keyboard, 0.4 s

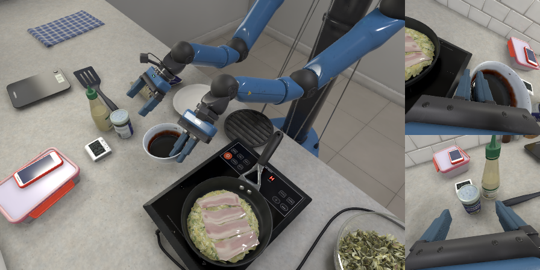R -216 601 624, -70 58 -43, -52 0 85, 94. L -64 576 391, -57 55 -61, -79 -15 59, 14. Camera 713, 1 78 63, 100 -1 0

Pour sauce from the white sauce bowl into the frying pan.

L> d58 r37 s50 k2 q7 l3 x13
